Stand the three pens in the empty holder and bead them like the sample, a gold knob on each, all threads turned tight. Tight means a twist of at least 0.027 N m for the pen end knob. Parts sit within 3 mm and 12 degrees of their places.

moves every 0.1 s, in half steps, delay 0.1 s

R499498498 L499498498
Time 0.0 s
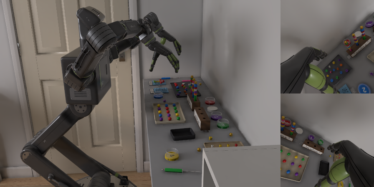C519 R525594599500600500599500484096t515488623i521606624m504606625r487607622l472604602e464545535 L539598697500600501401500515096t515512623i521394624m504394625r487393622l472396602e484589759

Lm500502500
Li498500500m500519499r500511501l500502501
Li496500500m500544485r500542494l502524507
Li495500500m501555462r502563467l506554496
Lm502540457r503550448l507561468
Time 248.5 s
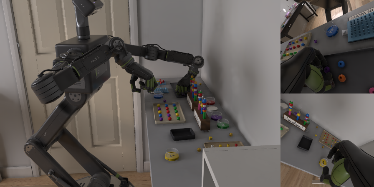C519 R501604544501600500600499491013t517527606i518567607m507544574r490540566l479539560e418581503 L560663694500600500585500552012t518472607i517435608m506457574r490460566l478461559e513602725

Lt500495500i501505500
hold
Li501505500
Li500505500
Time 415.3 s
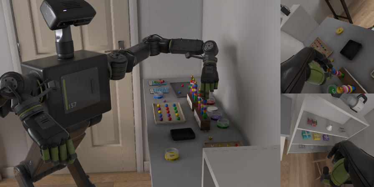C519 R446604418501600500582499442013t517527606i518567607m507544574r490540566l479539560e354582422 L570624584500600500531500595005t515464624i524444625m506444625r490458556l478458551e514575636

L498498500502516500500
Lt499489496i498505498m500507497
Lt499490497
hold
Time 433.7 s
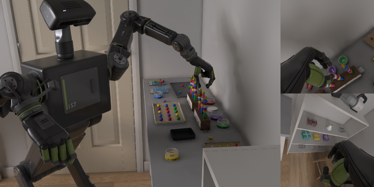C519 R446604418501600500582499442013t517527606i518567607m507544574r490540566l479539560e354582422 L570614592500600501400500501022t515472624i524436626m506436625r490460566l479461559e487544638

L500502506500440500500
L500502506498440500500
L500502508500440500500
L500502508500440500500
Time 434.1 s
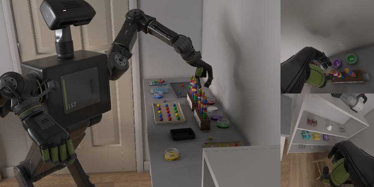C519 R446604418501600500582499442013t517527606i518567607m507544574r490540566l479539560e354582422 L570614594500600501410500456022t515472624i524436626m506436625r490460566l479461559e494542635

L500502506500442500500
L500502506500442500500
L500502506500440500500
L500502506500444500500
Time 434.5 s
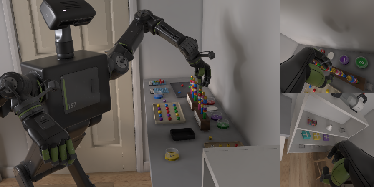C519 R446604418501600500582499442013t517527606i518567607m507544574r490540566l479539560e354582422 L570615596500600501439501421022t515472624i524436626m506436625r490460566l479461559e504543631

L500502506500454500500
L499500504500466500500
L500500502500482500500
L500498500500494500500
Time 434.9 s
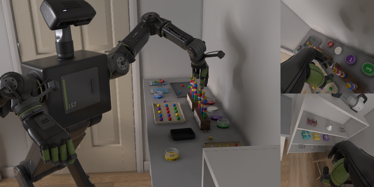C519 R446604418501600500582499442013t517527606i518567607m507544574r490540566l479539560e354582422 L570615597500600501466501406022t515472624i524436626m506436625r490460566l479461559e512546628

L498498500
hold
L500500500
L502508500
L506520501
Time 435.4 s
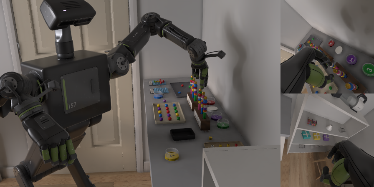C519 R446604418501600500582499442013t517527606i518567607m507544574r490540566l479539560e354582422 L570615597500600501467501405022t515472624i524436626m506436625r490460566l479461559e512546627

L506526501
L504528499t500495500i500506500m500505500
L502524499
L500518500t500495500i500507500m500506500
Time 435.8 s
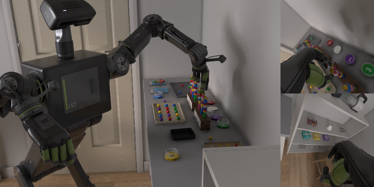C519 R446604418501600500582499442013t517527606i518567607m507544574r490540566l479539560e354582422 L571621597500600501467501406020t515471625i524437626m506437626r490460566l479461559e514549627

L498508500t500495500i500507500m500506500
Lt500495500i500507500m500506500
Lt500499499i500504499m500501499
L500498500500504500500t500492497i499503498m500503498r500500499
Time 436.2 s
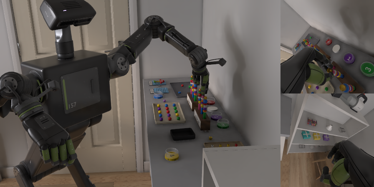C519 R446604418501600500582499442013t517527606i518567607m507544574r490540566l479539560e354582422 L571623597500600501467501406008t515466625i524445627m506443626r490460566l479461559e515550627

L500500500500528500500t501485495i498505497m500505497r500500497l500500497
L498498500500554500500t502481493i498507496m500508496l501500497
L496496501500576500500t502483494i498508497r500500497
L498496501500590500500i498509497m499509496r500500497l501499498
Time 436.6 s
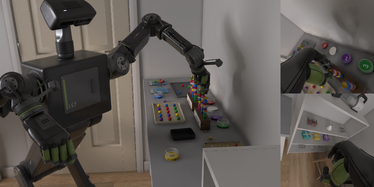C519 R446604418501600500582499442013t517527606i518567607m507544574r490540566l479539560e354582422 L571624597500600501448500415005t515464624i524445625m506443625r490460563l479461557e511546629

L496496499500596500500l501499498
L496498499500596500500r500500497l500500498
L498498500500584500500t500484494m500508496l500500498
L500498500500570500500r500499497l500500498e464478497
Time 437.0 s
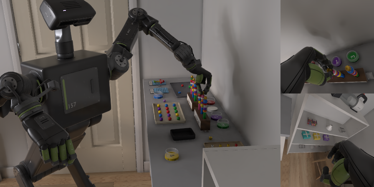C519 R446604418501600500582499442013t517527606i518567607m507544574r490540566l479539560e354582422 L570624597500600501405500470004t516464624i525446625m506444625r490460560l479460555e494541634

L502498500500562500500e482468483
L502496500500556500500r500499498l500499498e487486495
L504496501500552498500e482534528
L502498500500550498500e478576552
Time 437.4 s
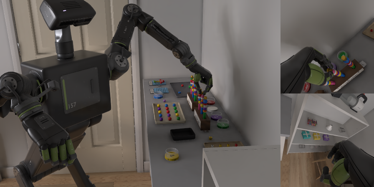C519 R446604418501600500582499442013t517527606i518567607m507544574r490540566l479539560e354582422 L570624597499600501402499518004t516464624i525446625m506444625r490459558l479460552e489536632

L500500502500550500500r499499499l500499499
L500500502501558502500
L499500498501568502500
L499500496500576500500
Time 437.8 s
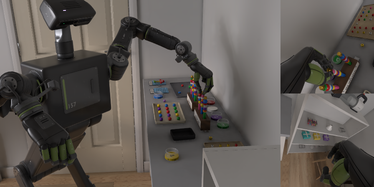C519 R446604418501600500582499442013t517527606i518567607m507544574r490540566l479539560e354582422 L570623598500600501417500555004t516464624i525446626m506444625r490458556l478458551e486554643

L500500498502586500500
L500500498502596500500
L499500498502600500500
L499500498502594500500
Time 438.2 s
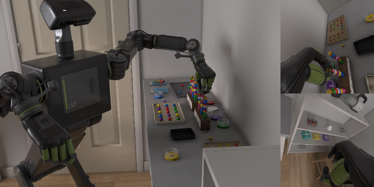C519 R446604418501600500582499442013t517527606i518567607m507544574r490540566l479539560e354582422 L570623598500600500467500594004t516464624i525446626m506444625r490458556l478458551e495570645

L499500498502582500500
L499500498502562500500
L498500500502532500500
hold
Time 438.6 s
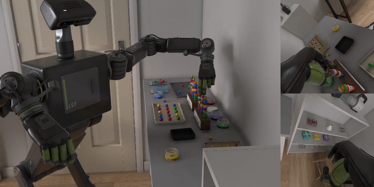C519 R446604418501600500582499442013t517527606i518567607m507544574r490540566l479539560e354582422 L570624597501600500527500596004t516464624i525446626m506444625r490458556l478458551e509575639

hold
L500498500500500500500
hold
hold
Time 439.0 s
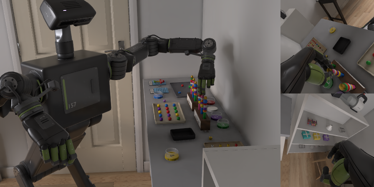C519 R446604418501600500582499442013t517527606i518567607m507544574r490540566l479539560e354582422 L570624598500600500531499595004t516464624i525446626m506444625r490458556l478458551e510575639

L499498498t499490497i498505498m500505498r500499500
Lt500498499i500501499m500501499r500499500
Lt500501500i500498500m500498500r500501500
Lt500503500i500497500m500496500r500501500
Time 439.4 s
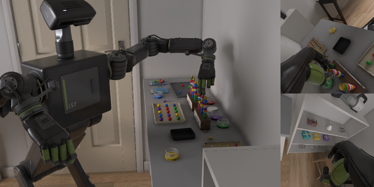C519 R446604418501600500582499442013t517527606i518567607m507544574r490540566l479539560e354582422 L570624597500600500531500595006t516465624i525445625m506443625r490457556l478458551e510575639

Lt500506500i500492500m500493500r500501501l500500501
Lt499506500i499491500m500493500r500501504l500502504
Lt499503500i499494500m500496500l500501503
Lt499500500i499498500m500499500r500501507l501502505
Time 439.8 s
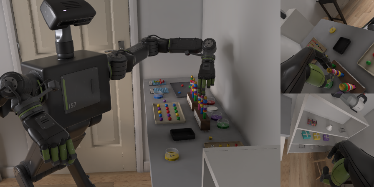C519 R446604418501600500582499442013t517527606i518567607m507544574r490540566l479539560e354582422 L570624598500600500531499595020t516471624i524436625m506436625r490459559l478459553e510575639

Ll500500503
Li500501500r500500504l500500503
L500498498500492500500r500500502l500500502
L500496500500468500500
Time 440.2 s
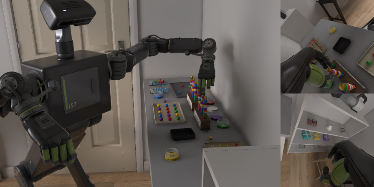C519 R446604418501600500582499442013t517527606i518567607m507544574r490540566l479539560e354582422 L570624597500600500530499595020t515470624i524436625m506436625r490460565l478460557e510575639

L498496500500442500500r500500501l501500501
L498496500500420500500l501500501
L498498500500408500500
L498496500500402498500l500501501
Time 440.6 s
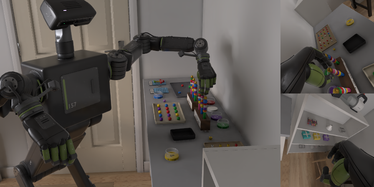C519 R446604418501600500582499442013t517527606i518567607m507544574r490540566l479539560e354582422 L570624598499600501482499598020t515470624i524436625m506436625r490460566l479460559e500572643

L498496500500404498500
L500496498499414498500
L500496498499424498500
L500496498500432498500
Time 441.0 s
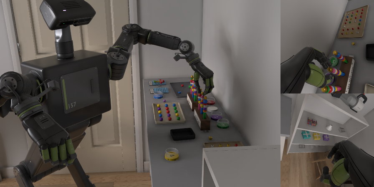C519 R446604418501600500582499442013t517527606i518567607m507544574r490540566l479539560e354582422 L570623598500600501423499564020t515470624i524436625m506436625r490460566l478461559e487560645

L501496496500442500500
L501498494498448500500e514420454
L500500494498448500500e512456470
L499500496498442501500e507510504
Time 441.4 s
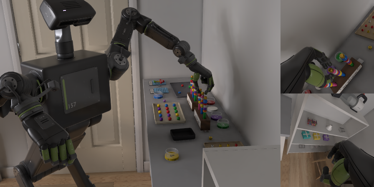C519 R446604418501600500582499442013t517527606i518567607m507544574r490540566l479539560e354582422 L569623598499600501403499525020t515470624i524436625m506436625r490460566l478461559e487540636

L500500500498432500500e513542522
L501498502500426498500
L504498501500416498500
L503500497500404500500
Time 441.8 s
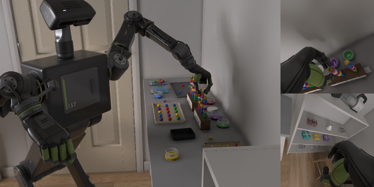C519 R446604418501600500582499442013t517527606i518567607m507544574r490540566l479539560e354582422 L569623598500600501404500473020t515470624i524436625m506436625r490460566l478461559e490544637

L503500497500402500500
L502500499500404500500t500496500i500505500m500505500
L500500500500416500500
L498500500500432502500t500496500i500506500m500505500
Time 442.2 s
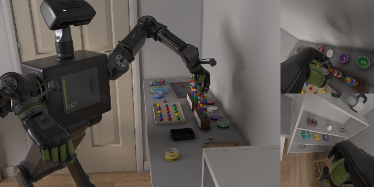C519 R446604418501600500582499442013t517527606i518567607m507544574r490540566l479539560e354582422 L570623597501600500445501416015t515468624i524439626m506438625r490460566l478461559e507550633

L498500500501462502500t500496500i500506500m500505500
L498500500501492502500t500496500i500506500m500505500
L498500500500526500500t500501500i500501499m500505500
L498500500500554500500t500494498i499503498m500502498
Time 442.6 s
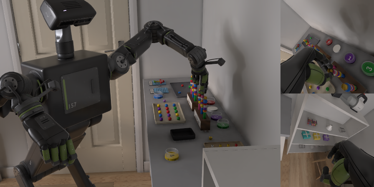C519 R446604418501600500582499442013t517527606i518567607m507544574r490540566l479539560e354582422 L570623598500600501463501407008t515466625i524444626m506443626r490460566l478461559e515556631

L496498499500576502500t501487495i498506497m500503497r500500497l501499498
L498498500500592502500
L498498500498598500500t501486496i499507498m500504498r500500497l501499497
L498498500498598500500t501486496i498508498m499505498r500500497
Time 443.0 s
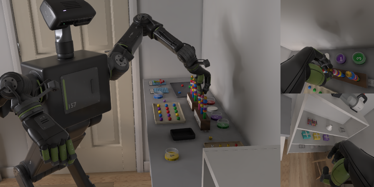C519 R446604418501600500582499442013t517527606i518567607m507544574r490540566l479539560e354582422 L570623597499600501417500444006t516464624i524444625m506444624r490460563l479460558e502548634

L498496500500588500500t501485495i498509497m499506498l500500498
L500498500500574500500m499507497r500500497l500500498e458480502
L500498498498568500500i498510496l500500498
L502496500499562498500m500506497r500499497l500499498
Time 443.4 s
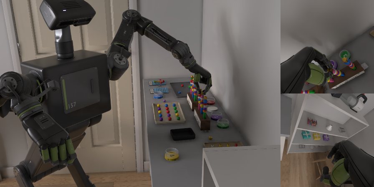C519 R446604418501600500582499442013t517527606i518567607m507544574r490540566l479539560e354582422 L569623597499600501400499505005t516464624i524444626m506444625r490460560l479460555e488543637

L503496503500556498500e482548528
L501498502502556500500t500485494r500499498l500499498e487586544
L500500500500562500500
L500500498500568500500t500485495r500499498l500499498
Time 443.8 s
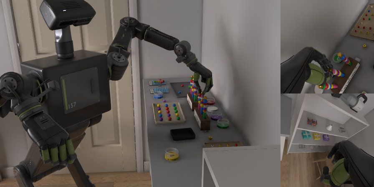C519 R446604418501600500582499442013t517527606i518567607m507544574r490540566l479539560e354582422 L569623598500600501412499547005t515464624i524444626m506444625r490459558l478459552e484552642

L501502496502576500500t500488496i498508497m500504498
L499502496502586500500t500490497i498506498m500503499r500499499
L499500498502594500500r499499499
L500500498502598500500t501487496i498507497m500505498
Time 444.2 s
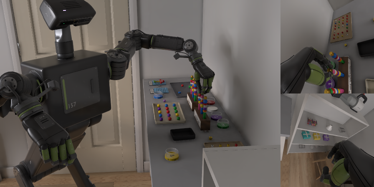C519 R446604418501600500582499442013t517527606i518567607m507544574r490540566l479539560e354582422 L569623597500600500455500589006t515464624i524444626m506444625r490458556l478458551e490568646

L500500498502598500500t501485495i498509497m500506497
L500500498501584502500r500499500
L499500498501566502500
L499500498500538500500i498509496
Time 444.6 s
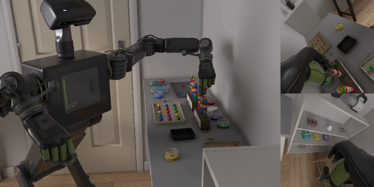C519 R446604418501600500582499442013t517527606i518567607m507544574r490540566l479539560e354582422 L570623597500600500520500598005t515464624i523444626m506444625r490457556l478458551e506575641

hold
L498500500502502500500t501487496i499508497m500505498
Lt500490497i499506498m500503499
hold
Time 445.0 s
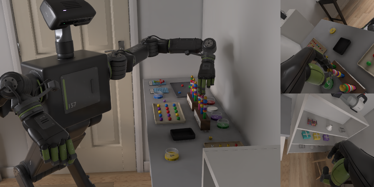C519 R446604418501600500582499442013t517527606i518567607m507544574r490540566l479539560e354582422 L569623597500600500531500595005t515464624i524445625m506444625r490457556l478458551e510576639

Lt500492498i499505499
Lt500497499i500502499m500501499
Lt500501500i500499500m500499500
Lt500503500i500497500m500497500
Lt500505500i500495500m500495500
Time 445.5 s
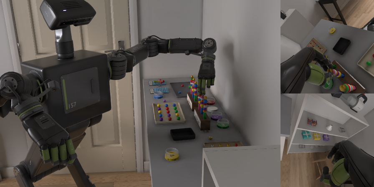C519 R446604418501600500582499442013t517527606i518567607m507544574r490540566l479539560e354582422 L569623597500600501531499595008t515466624i524444626m506443625r490457556l478458551e510576639

Lt500505500i500492499m500493500r500502503l501502503
Lt500503500i500494500m500495500l500501503
Lr500502507l500501504
Lt500499500i499500500r500500504l500501502
